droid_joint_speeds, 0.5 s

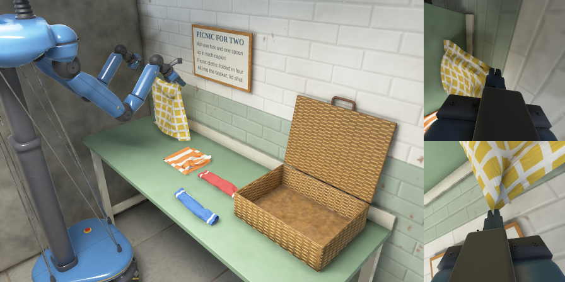R joints -5 32 105 -4 -92 -156, 704 -172 1189, 71 0 -70, 24 94 25, 2. L joints -1 32 106 -1 -92 89, 704 208 1190, 71 0 -70, 70 -3 71, 2. Torso joints 762. Base. Camera -380 -1633 1772, 59 66 -47, 74 -67 -3

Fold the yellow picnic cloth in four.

[-0.02, -0.24, 0.18, -0.01, -0.05, 0.02, 0.96, 0.00, -0.24, 0.18, 0.00, -0.06, 0.00, 0.96, 0.000, 0.000, 0.000, 0.000]
